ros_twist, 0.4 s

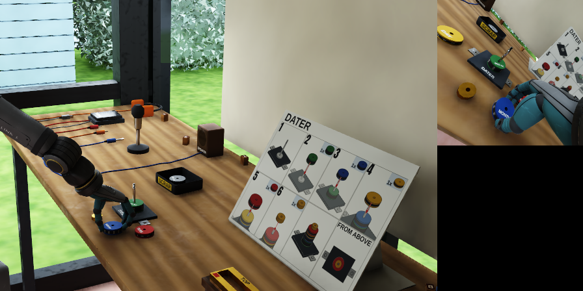R 370 -225 818, 0 0 -100, 92 -38 0, 36, tips 13 14 104, 20 63 105, 6 62 105. Base. Camera -360 -1284 1459, 67 67 -33, 71 -70 4

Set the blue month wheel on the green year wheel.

twist: {linear: {x: 0.025, y: 0.012, z: 0.161}, angular: {x: 0.00, y: 0.00, z: 0.00}}
gripper: {position: 0.022}
thumb: {thumb_x: 0.000, thumb_y: 0.000, thumb_z: 0.000}
index: {index_x: 0.000, index_y: 0.000, index_z: 0.000}
middle: {middle_x: 0.000, middle_y: 0.000, middle_z: 0.000}
cmd_vel: {linear: {x: 0.000, y: 0.000}, angular: {z: 0.000}}
